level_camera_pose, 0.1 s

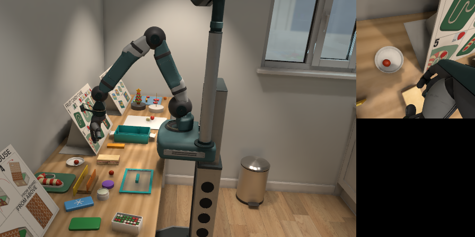R -345 651 1318, 24 81 -54, -41 58 70, 23, tips 16 20 107, 17 73 107, 6 44 74. Base. Camera 1621, 2 36 93, 100 -6 0
R414663579524581446459558570023t500500500i500500500m500500500 B500500500

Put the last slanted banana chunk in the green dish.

R423662592513580442475559577023
